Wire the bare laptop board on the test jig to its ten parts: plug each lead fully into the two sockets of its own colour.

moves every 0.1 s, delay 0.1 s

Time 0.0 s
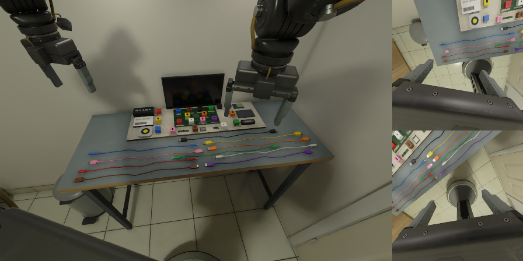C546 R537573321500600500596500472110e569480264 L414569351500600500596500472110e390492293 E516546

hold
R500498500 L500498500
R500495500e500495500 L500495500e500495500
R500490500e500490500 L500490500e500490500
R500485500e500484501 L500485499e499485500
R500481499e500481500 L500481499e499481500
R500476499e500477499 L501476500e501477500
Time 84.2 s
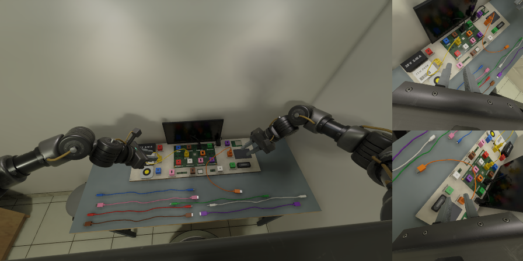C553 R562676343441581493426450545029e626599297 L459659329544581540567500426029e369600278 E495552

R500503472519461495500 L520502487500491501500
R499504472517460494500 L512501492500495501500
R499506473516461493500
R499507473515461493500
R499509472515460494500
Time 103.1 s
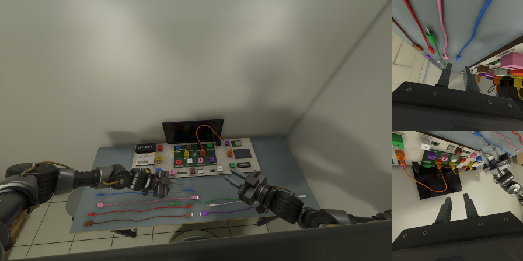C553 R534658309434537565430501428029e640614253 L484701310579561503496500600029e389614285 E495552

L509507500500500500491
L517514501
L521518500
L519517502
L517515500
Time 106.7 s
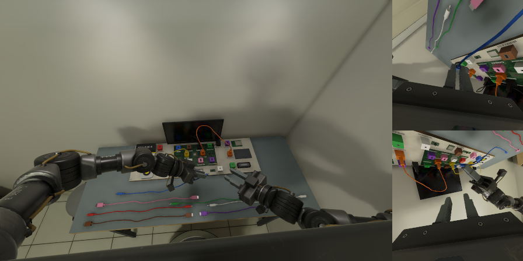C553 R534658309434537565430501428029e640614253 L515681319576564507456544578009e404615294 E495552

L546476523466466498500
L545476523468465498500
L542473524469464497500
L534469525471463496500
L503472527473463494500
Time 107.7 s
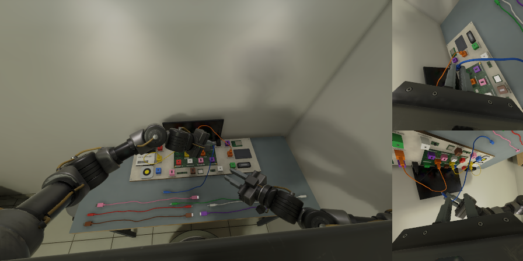C553 R535658309434537565430501428029e640614252 L519661345566567534464568436009e420620295 E495552

L448510524479462488500
L449514524479461487500
L451520524479461487500
L453526523479461488500
L457535523479461488500
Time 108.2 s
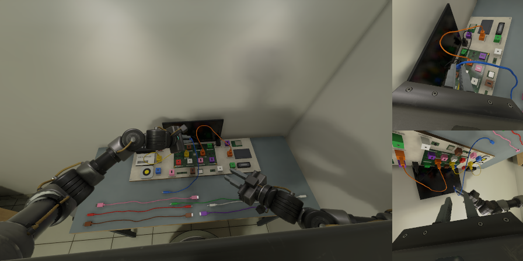C553 R534658309434537565430501428029e640614253 L493668358552570549531537413009e408627284 E495552

L464541521480462488500
L473546518483465490500
L481547515486469492500
L490541510491478495500
L495531507495487497500
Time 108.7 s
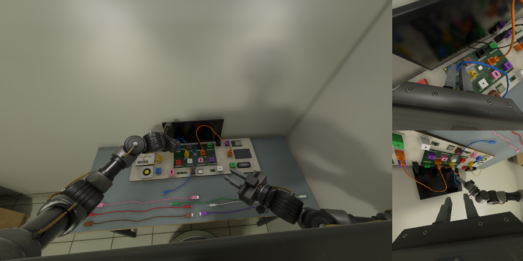C553 R534658309434537565430501428029e640614252 L478689367535578552581503441009e415633278 E495552

L499518503498494499500
L500507501
hold
hold
hold
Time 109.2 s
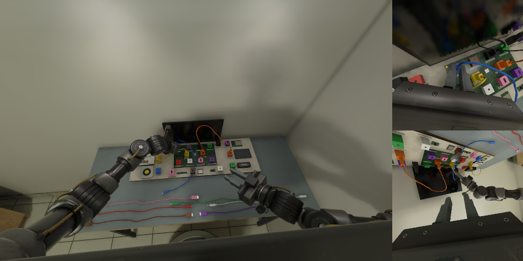C553 R534658309434537565430501428029e640614253 L477696369532579553586500448009e419635278 E495552

hold
L501492500
L501484499
L501480497500499499500
L502484495
L503497495500500500500
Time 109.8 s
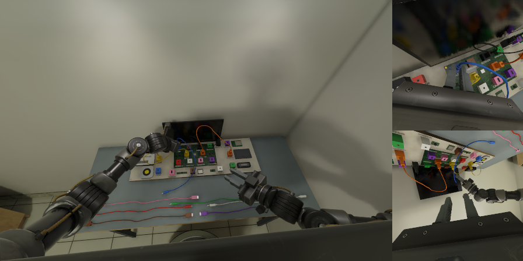C553 R534658309434537565430501428029e640614252 L477690368532579553586500449009e418635277 E495552

L503511496
L503519498e502500500
L501520499
L500515500
L500510500
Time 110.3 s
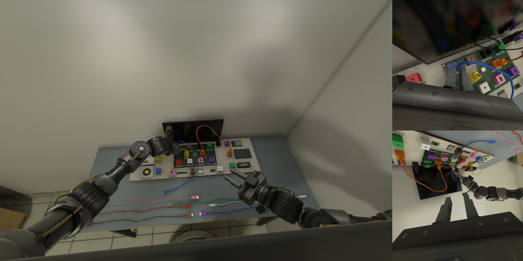C553 R534658309434537565430501428029e640614252 L478696367532579553586500448009e419635277 E495552

L498504502
L497502504
L496500505
L497500505
L498500503
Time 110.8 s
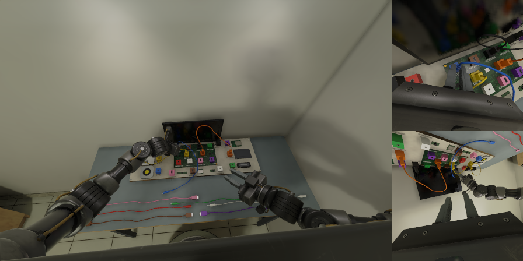C553 R534658309434537565430501428029e640614252 L477698368532579553586500448009e419635277 E495552

L499502501
L500504499499500500500
L500506499
hold
hold
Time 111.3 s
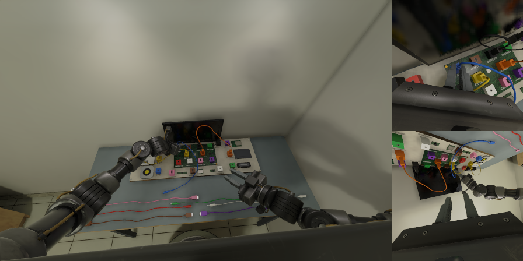C553 R534658309434537565430501428029e640614253 L477699369532579553586500448009e420634278 E495552

hold
L500505499498500501500
L500508499
L500511499498500501500
L500513499498500501500
L500513499
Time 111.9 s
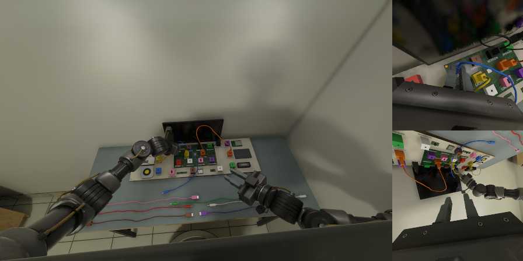C553 R534658310434537565430501428029e640614253 L477700370531579552586500449009e421634279 E495552

hold
L500510499
hold
hold
L500504499499500500500
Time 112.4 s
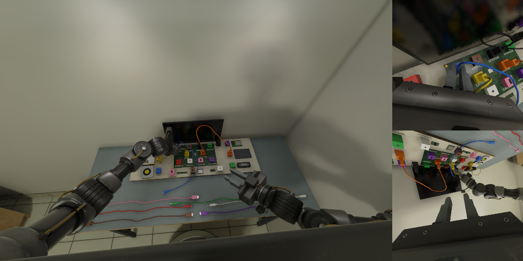C553 R534658310434537565430501428029e640614253 L477701370531579552586500449009e421634280 E495552

L500500500500500500500
L500499500
L500498500
L500498500501500499500
hold
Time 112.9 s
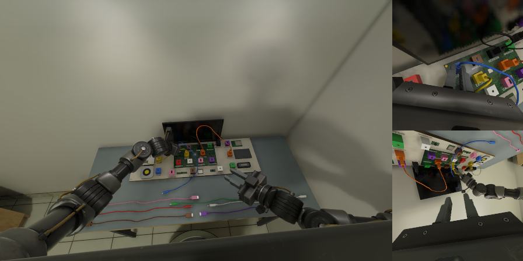C553 R534658309434537565430501428029e640614252 L477701369531580552586500449009e421634278 E495552

hold
hold
L500498500500500500520
hold
hold
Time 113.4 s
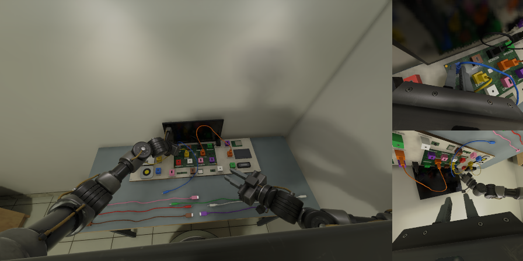C553 R534658309434537565430501428029e640614252 L477701369532579552586500449013e421634278 E495552

hold
R498501500500499500500 L500500499
R488507500499496499500 L497493495
R476513501499492498500 L494484491
R463519502499486496500 L490471487501500500500
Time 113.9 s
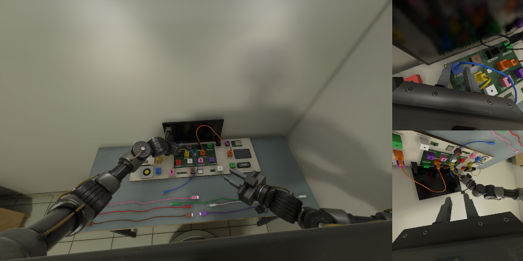C553 R533659309432538563432501427029e639615253 L477699368532579552586500449029e420635278 E495552

R455524502499480494500e477511539 L486460486502500500500
R449528502498475493500e471508549 L481454485506500500500
R448530501498472492500e465506554 L477452487510500500500
R448531501498471492500e457504557 L470452488511501498500
R449532500497470491500 L463451489510502496500
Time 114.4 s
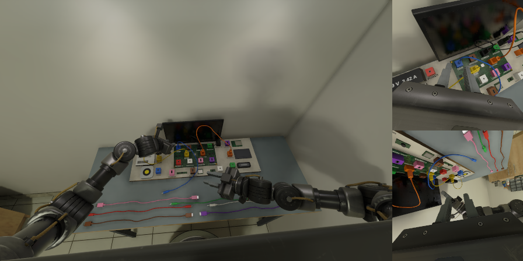C553 R510671310419546536461504408029e626621272 L469680361531575558586504449029e406636269 E495552

R451532501497470491500 L457457490504502496500e456481491
R454531501498473492500 L457465493497502497500
R459531501498477493500 L459473496492501500500
R464530500498480494500 L463479496490500502500
R471527499499484495500 L468484496490499503500
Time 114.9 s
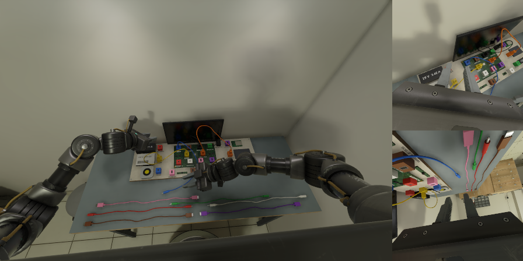C553 R486688311418557494509502400029e598621298 L449660357536571560585502447029e387627267 E495552

R476525499499488496500 L473488496492498503500
R483522498500493498500 L483494497495499502500
R489518499500496499500
R495511499
R498504500
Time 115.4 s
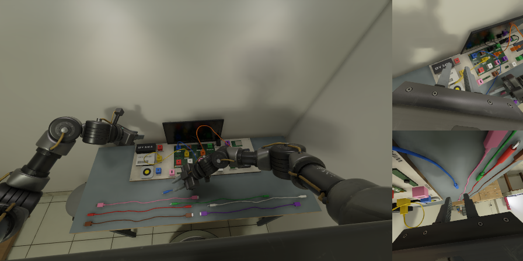C553 R475700311424561478528500404029e576622304 L438655356532579553586500448029e381618272 E495552

hold
hold
R500500500
hold
hold
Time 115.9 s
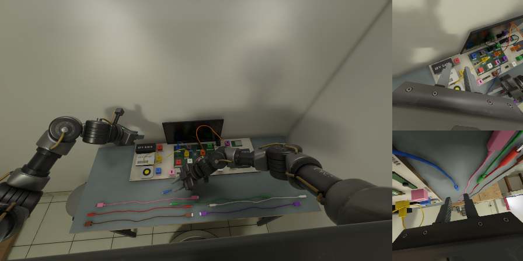C553 R474701311424562478528500404029e574622304 L438655356532579553586500448029e381618272 E495552

R493507498500499500491
R486513496500497500500
R482517495500496500500
R483516496500497500500
R485515495500498500500
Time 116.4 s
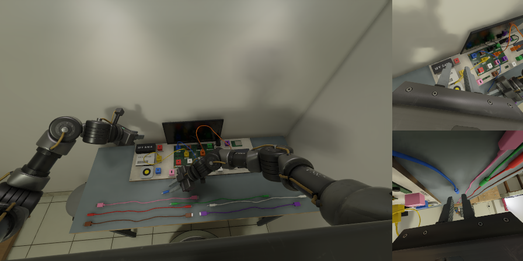C553 R470705310425561475531500405020e566624303 L438655356532579553586500448029e381618272 E495552

R488511496
R492507496 L501499500
R495504498
R498502499
hold
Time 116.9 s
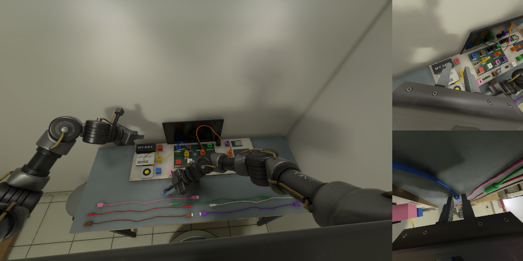C553 R464710308425561474533500406020e557625301 L438655356532579553586500448029e381618272 E495552

hold
R499502500500500499480
hold
hold
R499502499500500500500
hold
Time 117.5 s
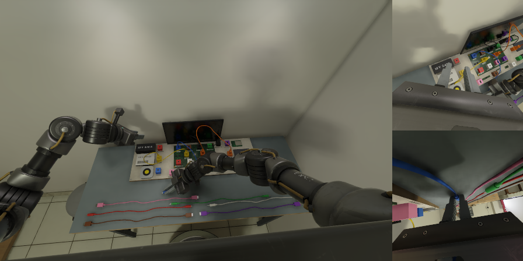C553 R464710309426562474533500406010e557625301 L438655356532579553586500448029e381618272 E495552

hold
R499501499
R499496499
R499489499
R500480500
R501476500
R501482500
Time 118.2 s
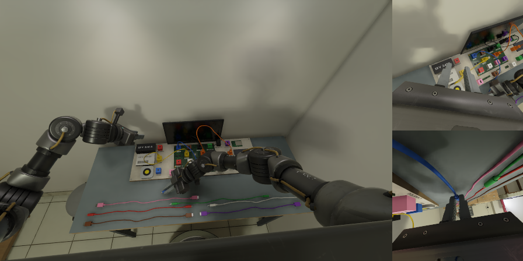C553 R464706308426562474533500406010e560624303 L438655356532579553586500448029e381618272 E495552

hold
hold
hold
hold
R500489500496503498500
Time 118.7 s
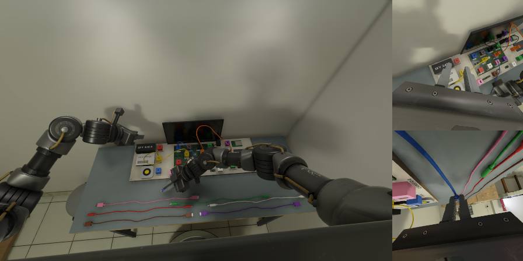C553 R464702308426562474533500406010e563622304 L438655356532579553586500448029e381618272 E495552

R499479500491507495500
R499477501482513490500
R499483501474519486500
R498487503469523483500
R498489503468525482500
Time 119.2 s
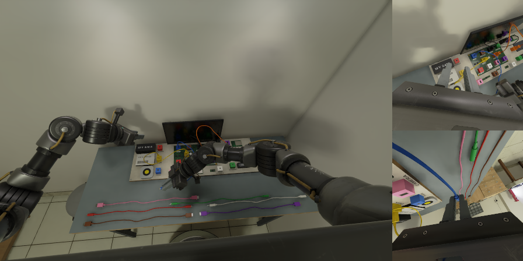C553 R464694309429564472515475404010e564620307 L438655356532579553586500448029e381618272 E495552

R498489503467527481500
R498490503468527480500
R497490504469528479500
R497491505470529479500
R496492505471530479500
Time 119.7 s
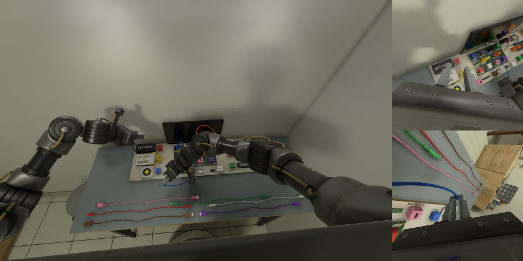C553 R463689310436569466460432439010e558619307 L438655356532579553586500448029e381618272 E495552

R496493506473531479500
R495493508474533479500
R496494508476534480500
R496495508478535481500
R495496508481537481500
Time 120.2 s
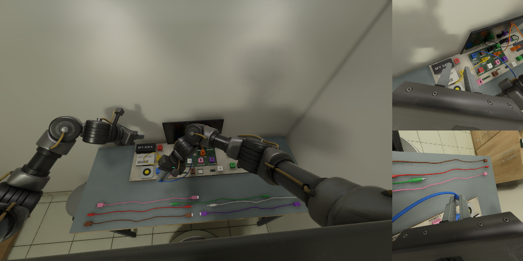C553 R461686313442573465422438500010e550618307 L438655356532579553586500448029e381618272 E495552

R495496509483539482500
R495496509486539483500
R495495510488540486500
R494495510491542487500e497515484
R495496511493542490500
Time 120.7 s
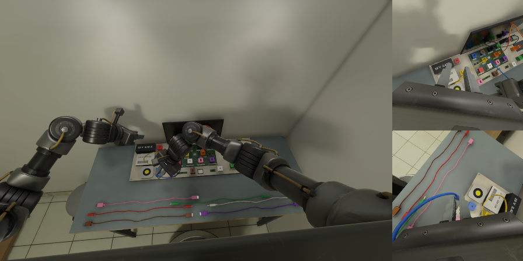C553 R458683319447582481435475572010e548622303 L438655356532579553586500448029e381618272 E495552

R494497511495542492500
R495498512497543495500
R494500512499543498500
R495503513500541501500
R495507513500538504500
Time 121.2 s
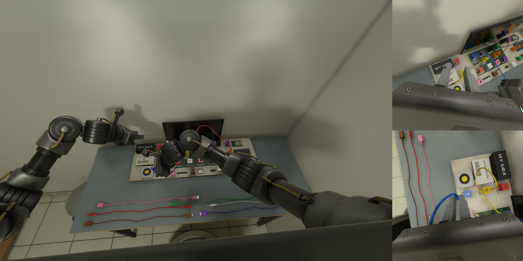C553 R456682325454588511500488599010e546630293 L438654356532579553586500448029e381618272 E495552

R496511513500533506500
R497515512500528509500
R497518512500523511500
R498523511499520512500
R499524510499514510500
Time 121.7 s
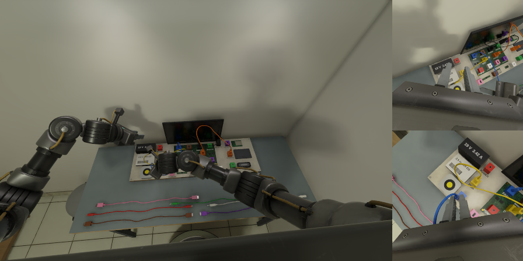C553 R453688331457583535554493584010e548636285 L438654356532579553586500448029e381618272 E495552

R500522508500508506500
R500515505500503503500
R499507502
R500502500500500501500
hold
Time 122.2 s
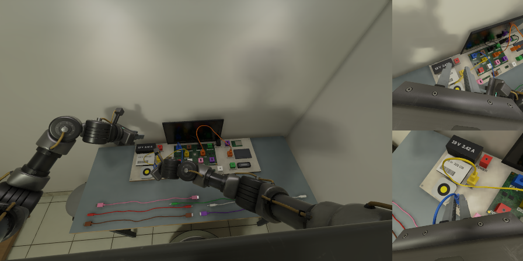C553 R453697334454579540566500575010e548637283 L438654356532579553586500448029e381618272 E495552

hold
R500499500
hold
R500501500500501500500
R501505500
R501507499499501501500
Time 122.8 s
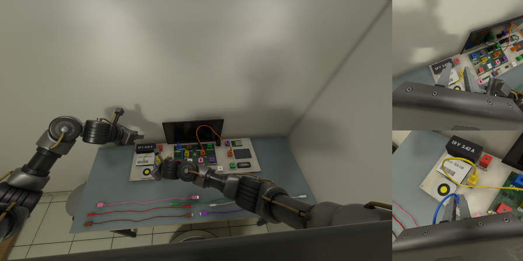C553 R453697334454579540566500575010e548637283 L438654356532579553586500448029e381618272 E495552

R501506500
R500505500500501500500
R500506500
R500506500499500499500
hold
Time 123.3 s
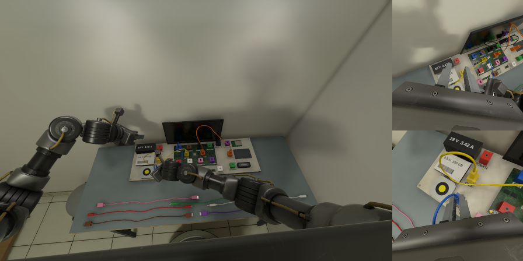C553 R453700334454579541567501574010e547638282 L438654356532579553586500448029e381618273 E495552

hold
hold
R500506500
R500509500499500499500
R500511500499500498500
R500513500498500498500
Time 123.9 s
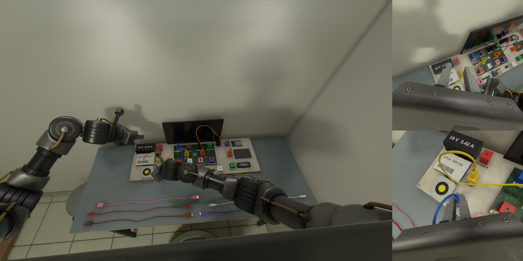C553 R453700335454579540567501574010e547638282 L438654356532579553586500448029e381618273 E495552

R500514500
hold
hold
hold
R501505500499500499500
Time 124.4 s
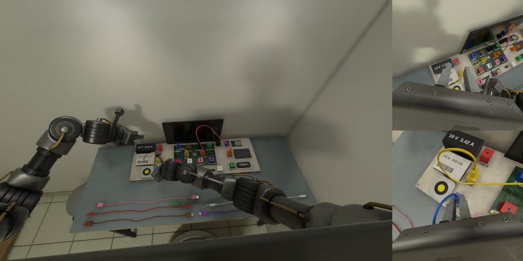C553 R453701335454579540567501574010e545637283 L438654356532579553586500448029e380618273 E495552

R500501499500500500500e504499502
R500499500
hold
hold
hold
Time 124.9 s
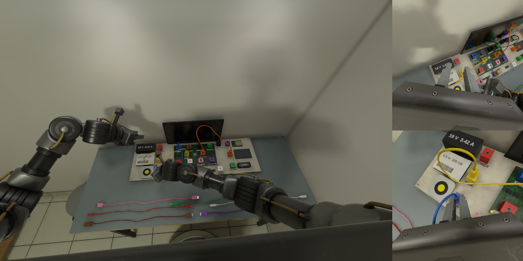C553 R453701334455580540567501574010e547637282 L438655356532579553586500448029e381618272 E495552

hold
R500499500500500501520
hold
hold
hold
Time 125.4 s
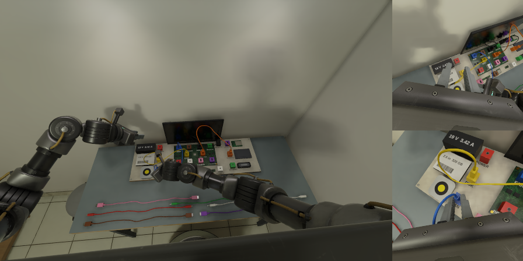C553 R453701334454579540567502574022e547637282 L438654356532579553586500448029e381618272 E495552

R501499499 L501501499501501501500
R504494496 L506504494505505504500
R508487493 L511507488511510507500
R512478490 L515509483516514510500
R515469488 L516510482518516512500
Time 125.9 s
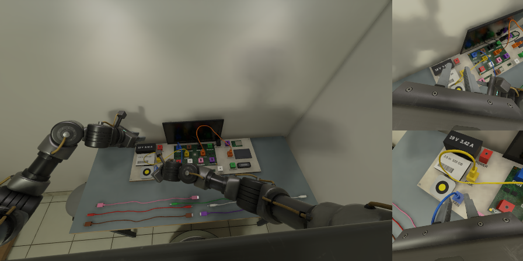C553 R455699333454579540567502574030e550638282 L440656353532577556582507443029e381621268 E495552

R518462487499500502500 L515510482519517512500
R520459487498499503500 L515511483520518512500
R519463489497497503500 L514510484520519513500
R517468491497496501500 L514509484520519514500
R516473493498496498500e497504490 L514510484522521515500
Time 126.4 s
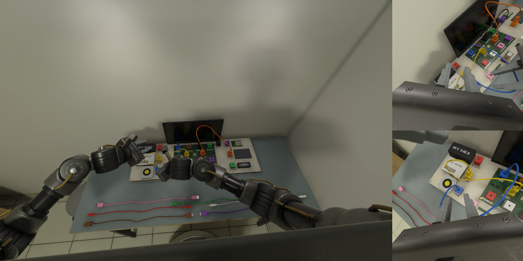C553 R463681327451579538566506575030e561642277 L448661345537563569557543430029e380629249 E495552

R515474494500497497500 L516511482523523515500
R516473493501500497500 L517512482525526516500
R517472492502503498500 L518513480526528518500
R516476494503504499500 L518514479527529518500
R513483496502503500500 L518514479527529517500
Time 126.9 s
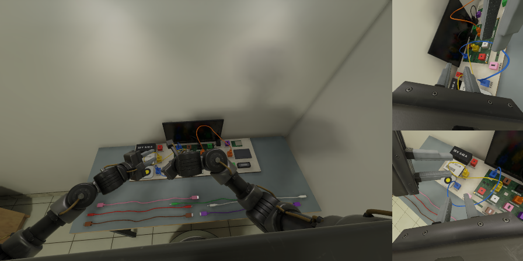C553 R472666323452580537565503576030e557645269 L456667336552546572511580441029e380632236 E495552

R507492498501502500500 L519514480526530517500
R502498499 L519514481526530516500
L519514481526530516500
L519515480527530516500
L519515479528530516500
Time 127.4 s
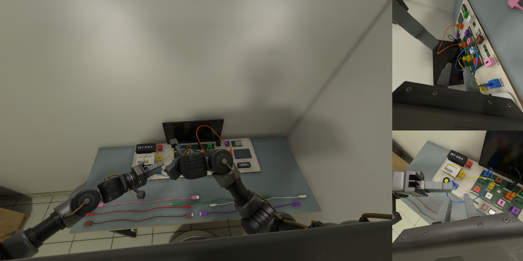C553 R476662322454579540567501574030e553647263 L465675325575533557466594490029e377630238 E495552

L519516479528530516500
L520516480527530516500
L520516480528529517500
L520517480529528518500
L519518480529528518500
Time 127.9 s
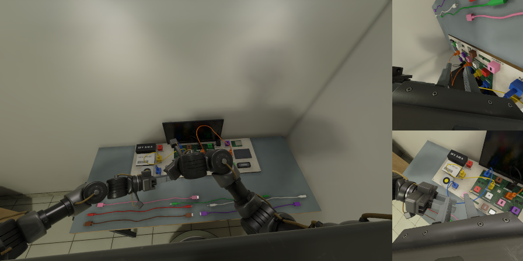C553 R476662322454579540567501574030e553647263 L475683315589535529455570555029e378627251 E495552

L520519480528528518500
L521520480528527518500
L520522481527525518500
L519522482523522516500
L516523487517516512500
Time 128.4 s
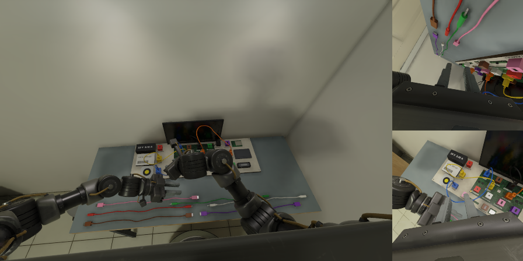C553 R476662322454579540567501574030e553647263 L485693305584553509477519595029e383626264 E495552

L513521491510510508500
L507514495505505504500
L503506499
hold
hold
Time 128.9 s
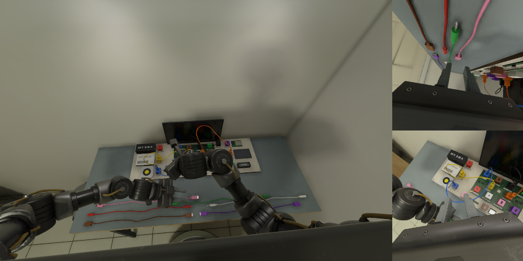C553 R475662322454579540567501574030e552647263 L490701301579562506493500600029e389628268 E495552

hold
L507507501500500500493
L514514502
L519518502500501500500
L518517503
L517515502
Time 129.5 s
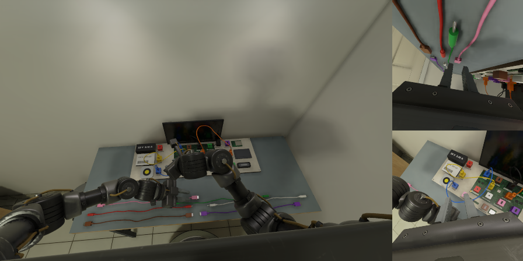C553 R476662322454579540567501574030e553647263 L495706301579561505493500600022e395630269 E495552

L513511501
L509507500
L505504500
L502502500
hold
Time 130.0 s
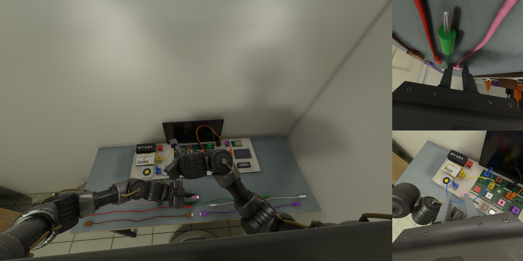C553 R476662322454579540567501574030e553647264 L501711302579561505494500600022e402633270 E495552

hold
L502502500500500500477
hold
hold
hold
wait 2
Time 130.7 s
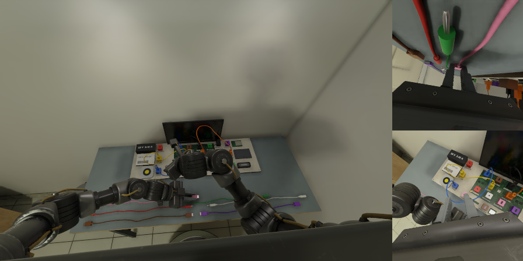C553 R476662322454579540567501574030e553647264 L501710302579561505494500600016e402633270 E495552

hold
L501496500
L501490500
L501480500
L500476500
L500482500
hold
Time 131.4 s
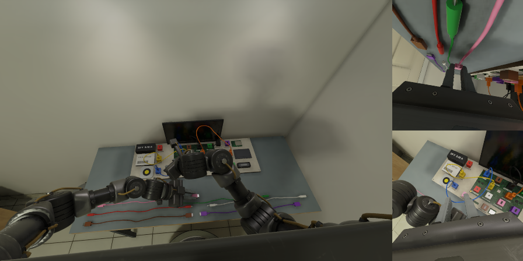C553 R475662322454579540567501574030e552647263 L501704302579562505494500600016e398631271 E495552

hold
hold
R513499503501503500500
R527499507503506500500
R540499510504509500500
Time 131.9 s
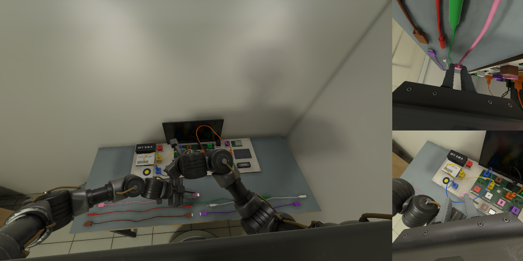C553 R477662322454579541568501573030e553647263 L501702302579561505494500600016e398631271 E495552

R546498512505510500500 L501498500
R547498512505511501500 L504487503497499500500
R545498512505510501500 L509474507493496500500
R547498513504510502500 L518464515485491499500
R550498513503509502500e564478513 L528462520476486499500
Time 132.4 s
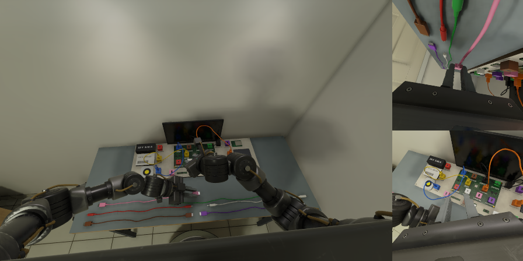C553 R499661328463575555580496560030e581645268 L503697303579562504491504600016e397630273 E495552

R556498514502508502500e554482501 L537462528469481499500
R559498515501506502500e544484494 L543466532465478500500
R560499515498505502500e540482498 L545471534463475500500
R560498516496505501500e543473506 L546473535463473501500
R561498517495506500500e543468509 L547474536465471501500
